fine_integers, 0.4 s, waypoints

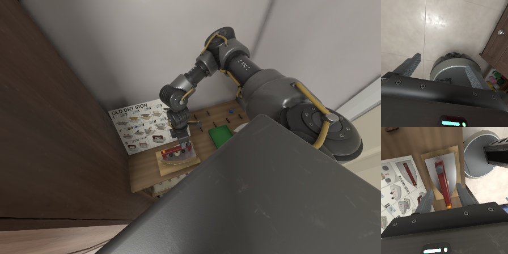R 393 -227 1000, 0 0 -100, -95 32 0, 56. L -57 451 570, 0 0 -100, 93 -36 0, 110. Base. Head -40 55. Camera 105 -47 1609, 44 -37 -82, -64 -77 0
39309,-22727,100018,-18273,25537,74,5597,-5707,45132,56973,25940,17694,40,11000,0,0,0,-6975,9591

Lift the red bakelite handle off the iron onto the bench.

40469,-19785,95018,-18486,25378,78,5597,-5681,45095,56952,25940,17693,39,11000,29,0,-3,-6927,9589
